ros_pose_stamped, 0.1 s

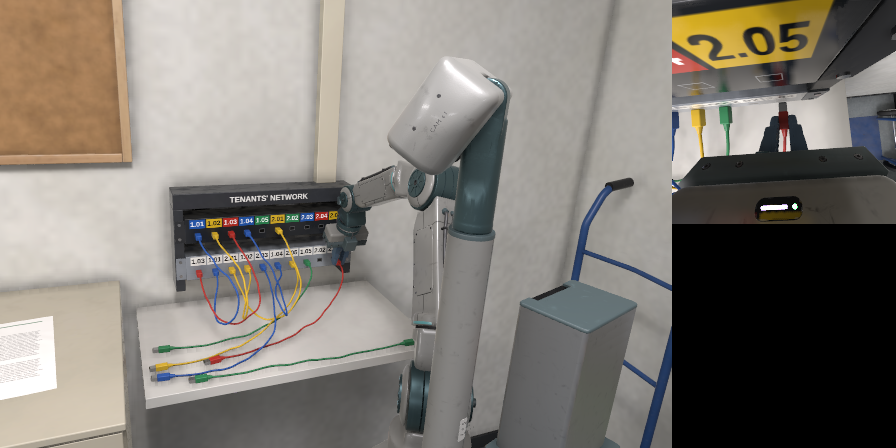R 637 -251 131, 40 -12 -91, -29 -96 -1, 13. Base. Camera -416 627 660, 74 -61 -30, -62 -78 5
pose: {position: {x: 0.6366, y: -0.2511, z: 0.1310}, orientation: {x: 0.965, y: -0.145, z: 0.214, w: 0.029}}
gripper: {position: 0.0128}
base: {forward: 0.0000, left: 0.0000, turn_left: 0.000}

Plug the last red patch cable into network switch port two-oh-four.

pose: {position: {x: 0.6428, y: -0.2529, z: 0.1319}, orientation: {x: 0.965, y: -0.145, z: 0.215, w: 0.029}}
gripper: {position: 0.0000}
